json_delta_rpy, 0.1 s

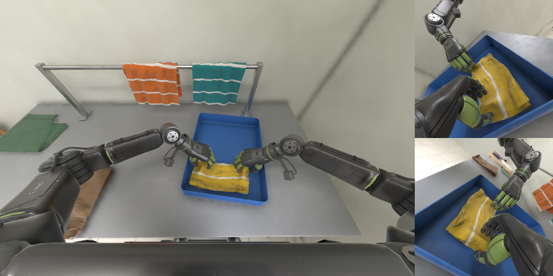R 364 -168 36, -1 4 -100, 13 99 4, 43, tips 15 18 125, 21 76 125, 4 76 125, -13 76 122, -28 78 109. L 390 22 35, 0 -4 -100, 13 99 -4, 43, tips 15 -18 124, 21 -76 125, 4 -76 125, -13 -77 122, -28 -78 110. Base. Head 0 52. Camera 98 -1 612, 61 0 -79, 0 -100 0

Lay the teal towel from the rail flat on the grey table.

{"right": {"position": {"x": 0.8, "y": -0.3, "z": 9.5}}, "left": {"position": {"x": 0.6, "y": 0.3, "z": 8.6}}}
